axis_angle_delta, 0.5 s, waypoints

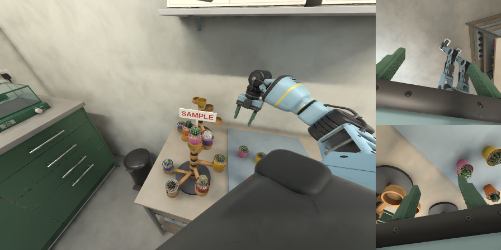R 441 -569 190, -4 17 -98, -97 -25 -1, 67. L 334 396 420, 0 0 -100, 26 -97 0, 110. Base. Head -32 40. Camera 149 -45 591, 65 -41 -64, -53 -85 0

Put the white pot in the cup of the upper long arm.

right position: 0.1 0.0 0.0; rotation: -0.09 0.99 0.13 0.1
left position: 0.1 0.0 0.0
base: 7.2 5.8 -13.6
head: 0.2 -0.1
